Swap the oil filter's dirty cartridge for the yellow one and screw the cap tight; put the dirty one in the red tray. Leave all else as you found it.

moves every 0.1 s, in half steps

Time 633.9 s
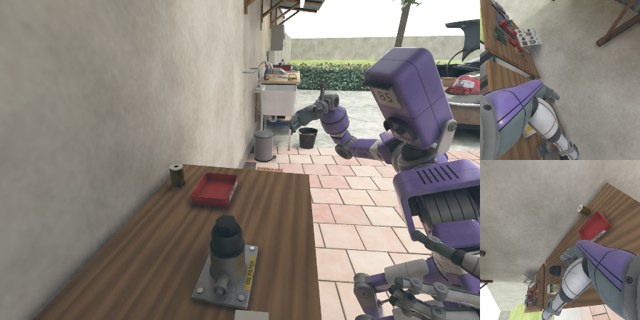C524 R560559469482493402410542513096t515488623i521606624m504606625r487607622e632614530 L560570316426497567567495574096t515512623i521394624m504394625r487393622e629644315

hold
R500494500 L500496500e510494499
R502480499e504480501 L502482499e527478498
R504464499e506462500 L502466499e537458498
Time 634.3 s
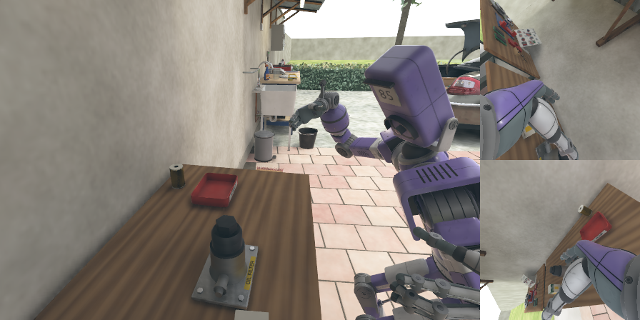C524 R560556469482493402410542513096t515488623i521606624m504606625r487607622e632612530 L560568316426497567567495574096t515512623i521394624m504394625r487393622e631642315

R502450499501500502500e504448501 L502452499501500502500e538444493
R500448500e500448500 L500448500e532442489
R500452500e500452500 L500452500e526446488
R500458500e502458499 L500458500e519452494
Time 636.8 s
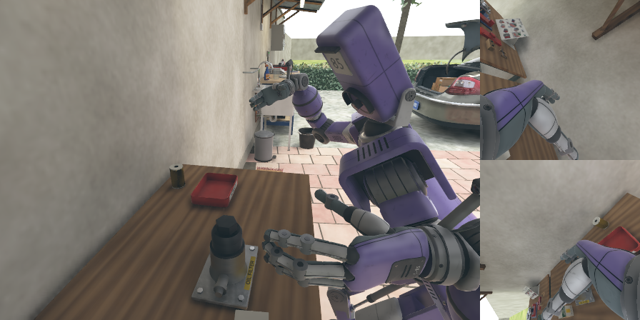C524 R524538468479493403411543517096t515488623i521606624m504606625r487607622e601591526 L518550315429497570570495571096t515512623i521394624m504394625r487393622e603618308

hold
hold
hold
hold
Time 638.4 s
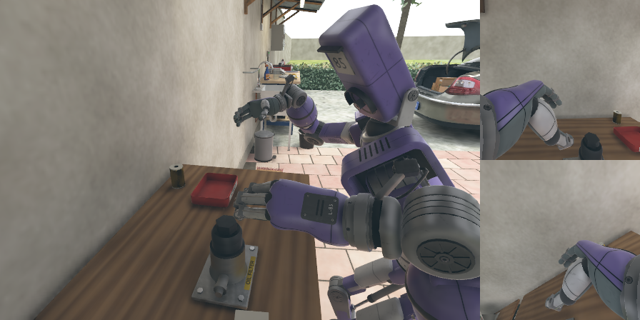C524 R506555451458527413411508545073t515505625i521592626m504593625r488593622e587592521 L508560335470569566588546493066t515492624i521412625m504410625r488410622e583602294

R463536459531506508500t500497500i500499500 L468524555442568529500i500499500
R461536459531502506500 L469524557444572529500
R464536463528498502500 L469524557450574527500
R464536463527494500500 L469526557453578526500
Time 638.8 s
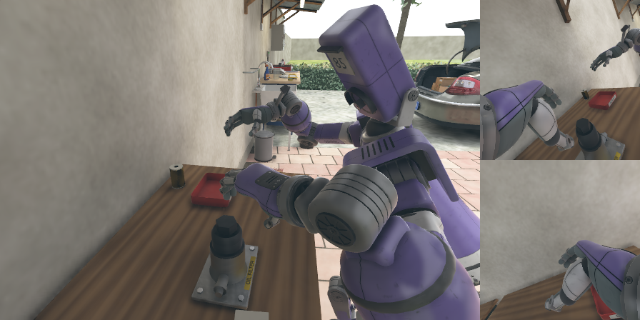C524 R498563443456544422412494546075t515502625i521592626m504592625r488593622e578591516 L502566347483587546557547433070t515495624i521411625m504410625r488410622e568592291

R464536463524490497500 L468528555457580523500
R464534461522484496500 L470528555461582522500
R465536460519478494500 L470528555464586519500
R464538463517476495500 L469530553467586516500
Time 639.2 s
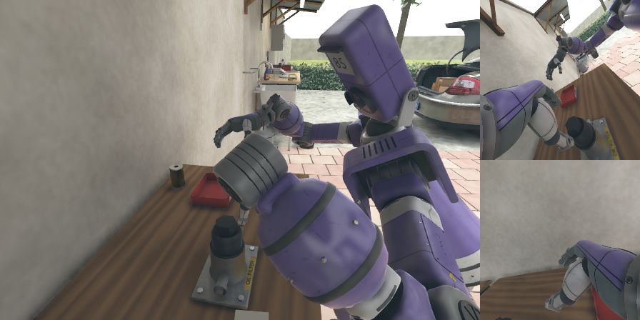C524 R490571435466558426407490535075t515502625i521592626m504592625r488593622e570589511 L497573358491596527499527404070t515495624i521411625m504410625r488410622e551573292

R464538463515470494500 L471530552470586511500
R466540462512464492500 L473532550471588508500e409396566
R465542460507458490500 L474534547475590507500
R463544459504454491500 L477536544478590504500
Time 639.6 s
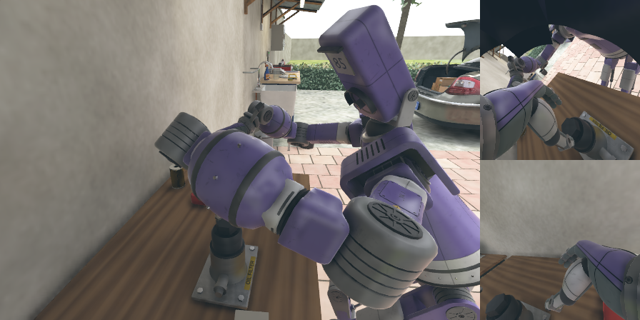C524 R484580427490566425401494509075t515502625i521592626m504592625r488593622e563588505 L491580367497599511439506421070t515495624i521411625m504410625r488410622e533551306

R462548457502452491500 L480536537482586501500
R467548460500456492500 L483536528487572500500
R477540463498468494500 L490532517491552498500
R484528473499482498500 L496522507494528500500
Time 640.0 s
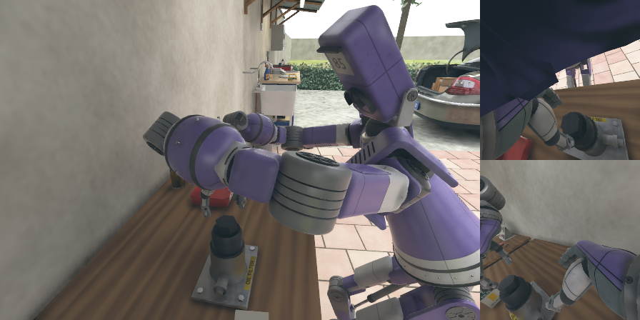C524 R478590418517565426403500478075t515502625i521592626m504592625r488593622e554588493 L488587374500600501407501463070t515495624i521411625m504410625r488410622e520544323

R492516486500492500500 L501512502498512501500
hold
hold
hold
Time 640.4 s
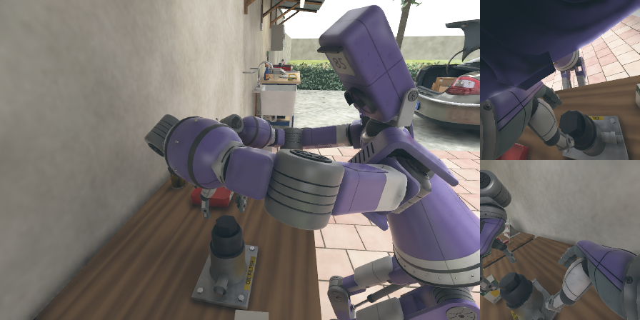C524 R477592416520565427403500474075t515502625i521592626m504592625r488593622e553589490 L488589374500600500405500468070t515495624i521411625m504410625r488410622e519544324

L502512499t500495500i500506500m500506500r500506500
L502526499498500501500t500489500i500511500m500511500r500511500
L502534499t500488500i500512500m500512500r500512500
L502536501t500489500i500512500m500512500r500512500
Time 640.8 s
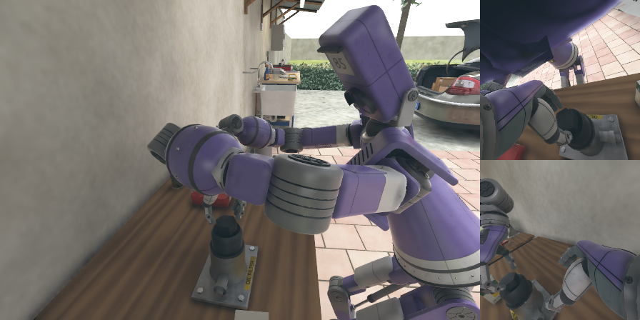C524 R477592416520565427403500474075t515502625i521592626m504592625r488593622e553589490 L488594374500600499405500468048t515485625i521422625m504421625r488422622e519545324

L500532500t500490500i500510500m500511500r500510500
L500526500t500499500i500501500m500501500r500505500
L498518499t500495499i500504499m500501499
Lt501493499i500504499m500501499
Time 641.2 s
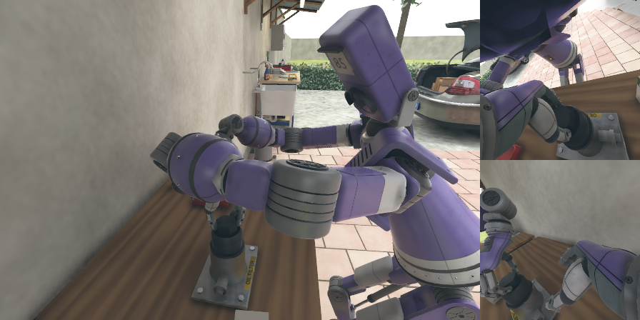C524 R477592417520565427403500474075t515502625i521592626m504592625r488593622e553589490 L489599374500600500405500468043t515482624i521424625m504423625r488429622e518547323

Lt501489498i500509499m500506499r500503500
hold
L498502499501494502500t501488498i499510499m500507499
L498502499500486500500t501487498
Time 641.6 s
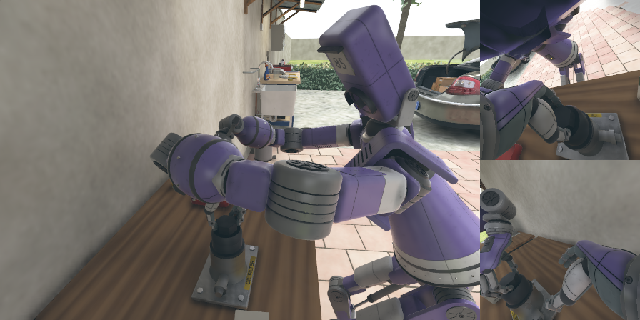C524 R477592417520565427403500474075t515502625i521592626m504592625r488593622e553589490 L489599374500600500406500466042t515481624i521425626m504424626r488431622e519547323

L498502499500478500500t501486497i499511498
L498502499500468500500t503485497m500507498
L496502501501454502500t505484497i500511498m500508498
L496502501501440502500t507482497i499511498m500510498
